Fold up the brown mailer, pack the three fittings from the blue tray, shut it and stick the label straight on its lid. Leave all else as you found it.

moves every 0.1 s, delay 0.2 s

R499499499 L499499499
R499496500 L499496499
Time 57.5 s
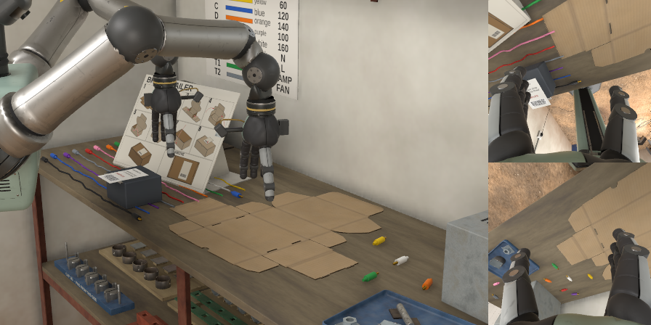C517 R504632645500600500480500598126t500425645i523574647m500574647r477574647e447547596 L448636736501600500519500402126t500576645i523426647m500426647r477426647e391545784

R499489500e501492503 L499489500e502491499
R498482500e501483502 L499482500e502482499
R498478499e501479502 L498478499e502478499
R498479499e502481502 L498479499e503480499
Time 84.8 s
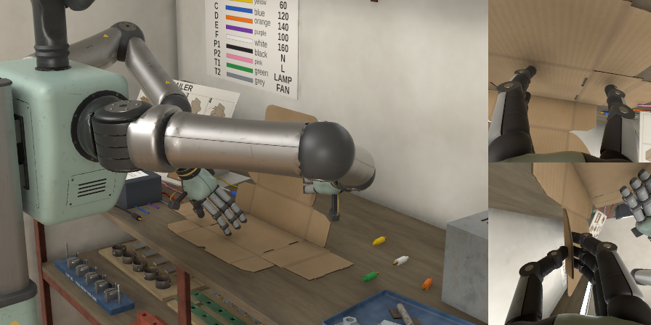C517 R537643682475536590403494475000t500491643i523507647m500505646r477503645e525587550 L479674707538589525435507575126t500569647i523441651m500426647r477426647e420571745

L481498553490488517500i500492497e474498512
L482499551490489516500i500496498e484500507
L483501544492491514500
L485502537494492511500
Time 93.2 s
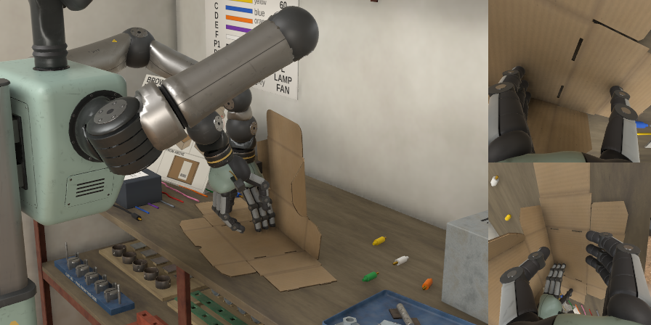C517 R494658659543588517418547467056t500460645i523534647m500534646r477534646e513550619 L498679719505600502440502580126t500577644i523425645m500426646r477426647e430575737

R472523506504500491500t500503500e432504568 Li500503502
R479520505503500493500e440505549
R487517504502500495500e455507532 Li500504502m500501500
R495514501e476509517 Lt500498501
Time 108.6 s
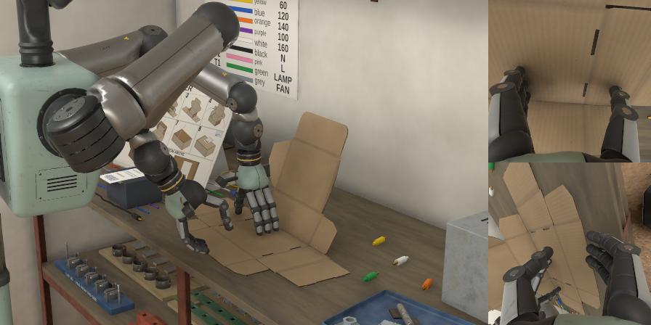C517 R478669660558580514422559481053t500464645i523535647m500534647r477534647e478554646 L502679714506600501453502588126t500575645i523425646m500426647r477426646e438574744

R500510499
R500507499
Li500517505
Lt500492503m500500499
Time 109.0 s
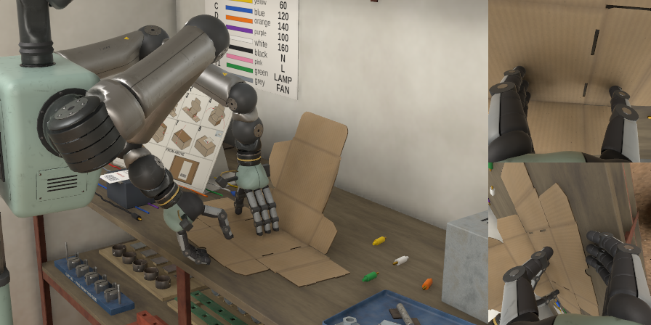C517 R478674660560579515424562482053t500464645i523535647m500534647r477534647e476558650 L502679714506600501453502588126t500575645i523425646m500426647r477426646e438574744

hold
hold
R500502499
R500504500
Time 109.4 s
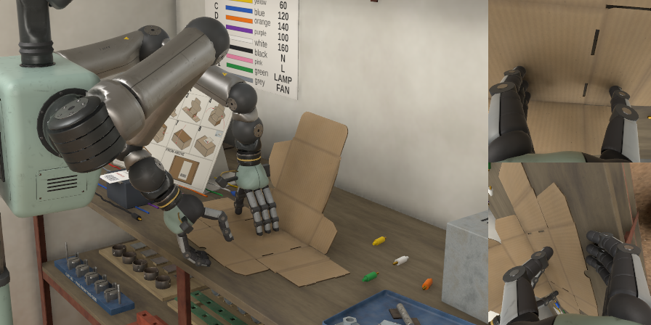C517 R479675660560579515424562482053t500464645i523534647m500534647r477534647e476558650 L502679714506600501453502588126t500576645i523426646m500426646r477426646e438574744

Lt500493504m500500501
R500503500r500502500 Li500517506
Rm500502500
Ri500503501m500503501r500503500
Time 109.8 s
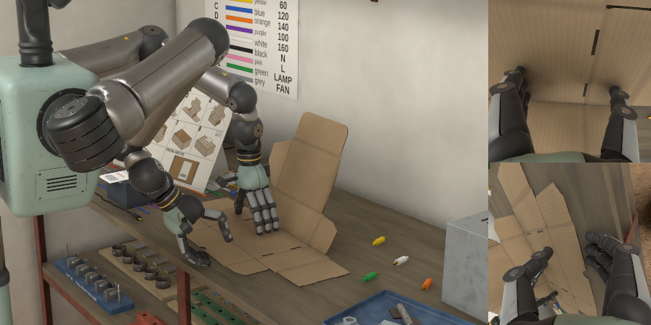C517 R478675660560579515423561481051t500464645i523532646m500532646r477532646e476559650 L502678714506600501453502588126t500576645i523426647m500425646r477426646e438574744

R501502500i500504501m500504501r500504500 Lm500501500
R505503503
R509504506i500505501m500505501r500504501 Lt500493502i500516504
R511505507r500504501
R510505506r500505501
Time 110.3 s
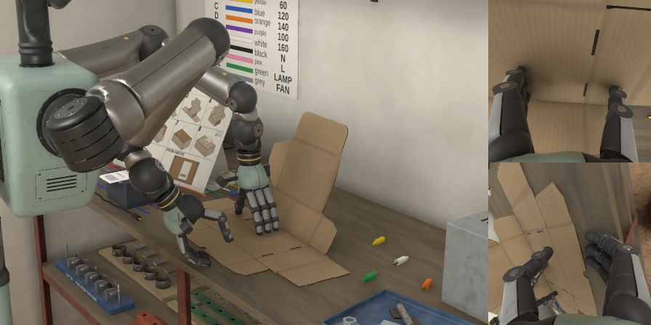C517 R479675660559579515423561481050t500464645i523532646m500532646r477533646e477559649 L502678714506600501453502588126t500575646i523426647m500426647r477426646e438574744

R510505506i500506501m500506501 Lt500493502
R511506506r500504502
R510507506i500505501m500505501
R509507506 Lt500494502
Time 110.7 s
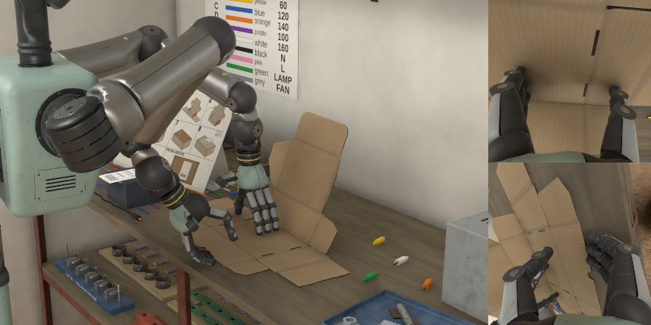C517 R481675662558580515422560480052t500464645i523534646m500534646r477536645e481558645 L502678713506600501453502588126t500575645i523427647m500426646r477426646e438575744

R509507506r500501503
Rr500500503 Li500515505
Rr500499503
Lt500495502
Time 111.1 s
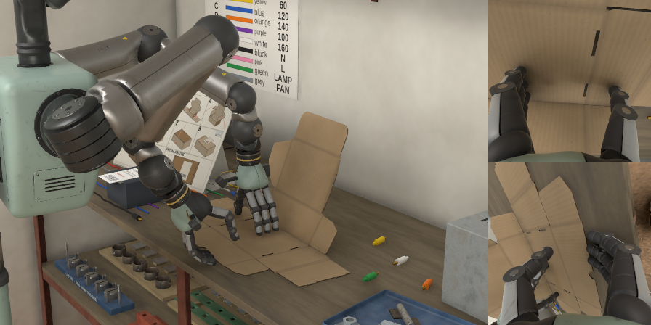C517 R482675662557581515422559479053t500464645i523535647m500535647r477537645e482557644 L502678713506600501453502588126t500575645i523427647m500426646r477426646e438575744

Ri500503501r500498503
R510507506r500497504
R511506506 Li500514504
R511506506m500503500r500496504
R510506506m500502500r500494503 Lt500496502
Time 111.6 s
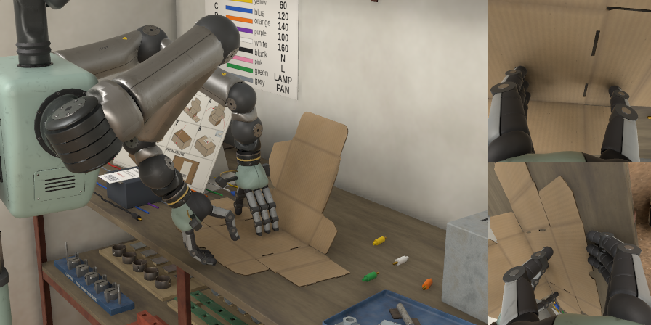C517 R482675662556581516422559479054t500464645i523536647m500536647r477538646e483557643 L502678713506600501453502588126t500575645i523427647m500426646r477426646e438575744

R510505506501503496500i500501500m500501500r500493503
R510504506m500498500r500492503
R511503506501503497500i500499500m500497500r500491503 Li500513504
R510502506500503498500i500498499r500490502
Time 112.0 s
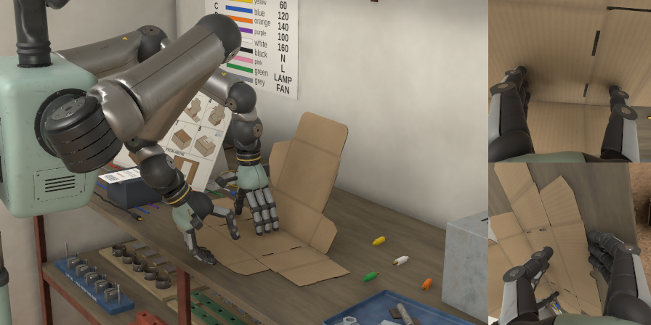C517 R482674662556581516421558479056t500464645i523537647m500538647r477539647e483556642 L502678714506600501453502588126t500575645i523427647m500426646r477426646e438575744

R510501506500503498500i500497499r500488501
R509501506501503498500r500486500 Li500512504
R509500505501503499500r500484499
R509499505501503500500r500481498
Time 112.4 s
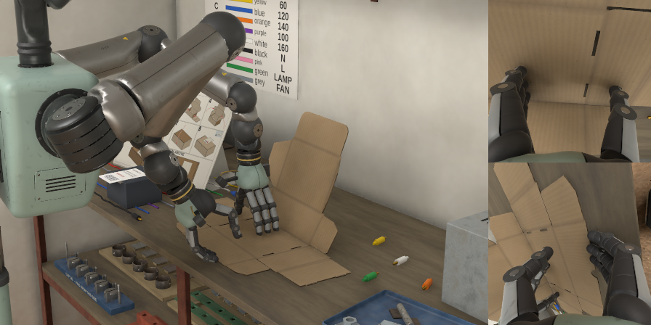C517 R483673663554583514420556478053t500464645i523535646m500535647r477543649e485554639 L502678714506600501453502588126t500575645i523427647m500426646r477426646e438575744

R508498505501503500500r500479497 Lt500496502
R508496505501503501500r500476497 Li500511504
R507495505500502502500r500475496
R507495504500502502500r500473495
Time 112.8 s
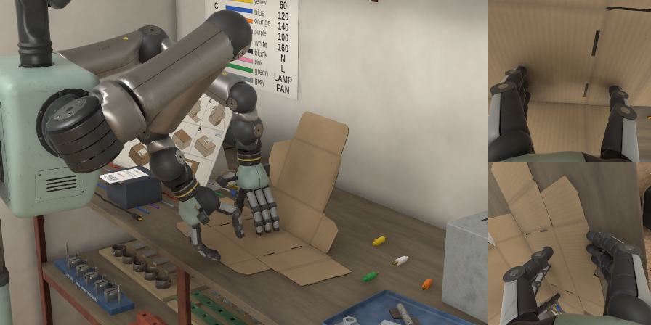C517 R485673663551585513418553478053t500464645i523535646m500535647r477544649e488554636 L502678714506600501453502588126t500576645i523427647m500426646r477426646e438575744

R508495505500502503500r500472494
R508495505500502504500r500480496e509494483
R505495502499501506500r500507501e509493481
R504494501499501507500r500514503 Li500511503
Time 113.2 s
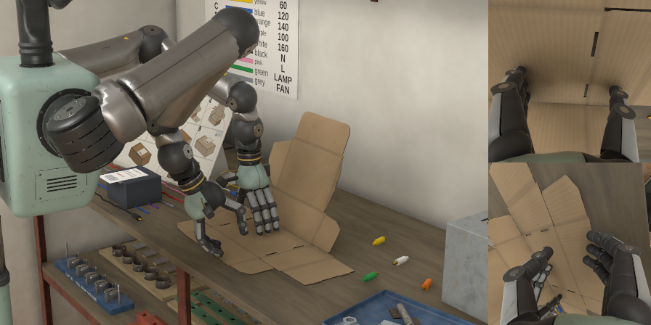C517 R487671665546588511415547478053t500464645i523535646m500535647r477520644e492551628 L502678714506600501453502588126t500576645i523427647m500426646r477426646e438574744

Rr500513502 Lt500496501
R501498500500500502500r500508501 Li500510503
hold
Li500510504
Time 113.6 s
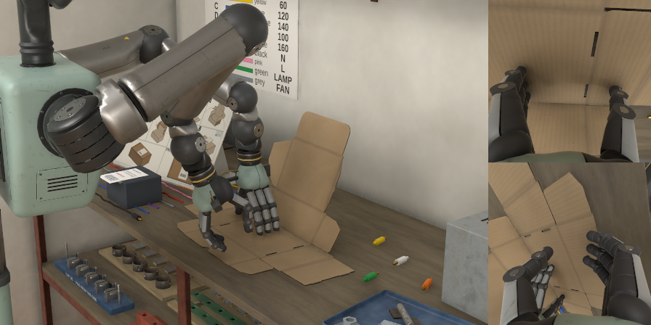C517 R489669665539591510411540479053t500464645i523535646m500535647r477532646e494549622 L502678714506600501453502588126t500576645i523427647m500426646r477426646e438574744

R499500499
hold
R499500499
R499500499
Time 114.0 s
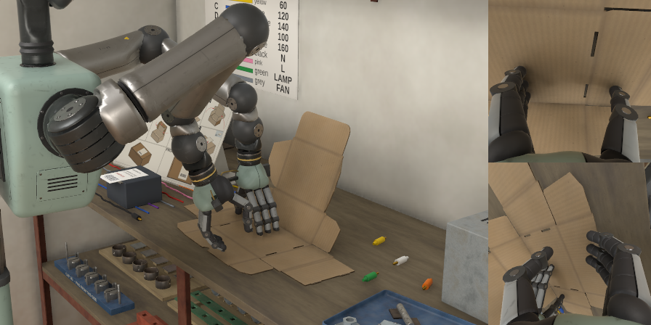C517 R489669665539592510411540478053t500464645i523535646m500535647r477534647e494549622 L502678714506600501453502588126t500576645i523426647m500426646r477426646e438574744

R499500499 Lt500496502
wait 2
R490500493501499494500 L495510498
R480501486503499489500 L495512498i500509503
R478503486503498488500 L495513498
